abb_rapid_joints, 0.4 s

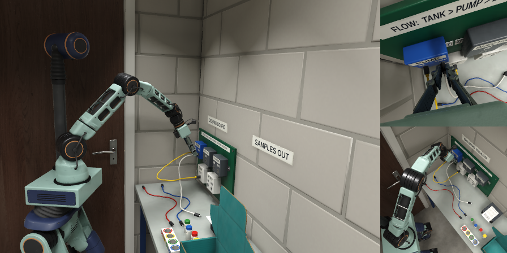R joints -37 39 18 83 -41 39 55, 525 473 234, 46 17 -87, 36 -93 1, 13. Torso joints 389. Base. Camera 588 -1190 700, -5 98 -19, 100 6 4
MoveAbsJ [-37.4,39.0,17.7,83.2,-40.8,39.2,55.5], vmax, fine, tool0;
g_MoveTo 13.2;
Set_torso [388.8];
Set_base [0.0,0.0,0.0];

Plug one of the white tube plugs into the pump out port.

MoveAbsJ [-37.5,39.1,16.9,83.1,-41.9,37.5,55.9], vmax, fine, tool0;
g_MoveTo 0.0;
Set_base [0.5,0.2,0.0];
